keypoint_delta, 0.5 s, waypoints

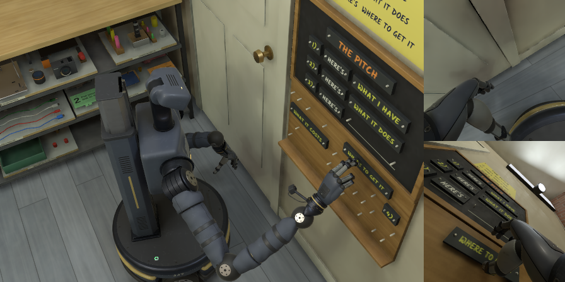R 377 1304 1047, 89 -1 46, -1 -100 -1, 61, tips 15 9 125, 24 85 126, 6 85 126, -10 40 66, -21 39 60. L -46 1874 1540, -29 94 -18, -79 -35 -51, 96, tips 15 12 123, 21 -106 124, 4 -106 125, -13 -107 122, -28 -104 102. Base. Camera 2207, -4 73 68, 100 6 0

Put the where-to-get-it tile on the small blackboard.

R538509503500500499500500499t500500500i500500500m500501500r500500500l500500500 L500500500 B500500500
